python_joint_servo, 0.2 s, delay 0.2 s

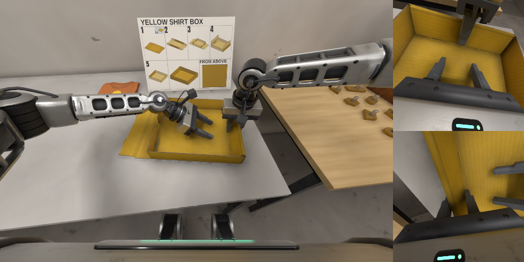R joints 100 36 -112 105 -87 72 -110, 424 -138 25, 0 0 -100, 6 100 0, 30. L joints 74 32 -97 94 -57 33 -60, 429 -48 18, -4 -82 -56, -100 5 0, 59. Torso joints 333. Base. Head 0 52. Camera 114 0 400, 62 0 -78, 0 -100 0
right.servo_j([1.738, 0.629, -1.961, 1.834, -1.511, 1.256, -1.912])
right.gripper.move(0.030)
left.servo_j([1.295, 0.565, -1.701, 1.640, -1.002, 0.567, -1.043])
left.gripper.move(0.059)
torso.move(0.333)
base.move(0.000, 0.000, 0.000)
head.move(0.001, 0.899)

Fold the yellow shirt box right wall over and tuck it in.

right.servo_j([1.728, 0.623, -1.967, 1.827, -1.516, 1.251, -1.912])
right.gripper.move(0.029)
left.servo_j([1.295, 0.558, -1.715, 1.632, -1.011, 0.569, -1.038])
head.move(0.003, 0.898)
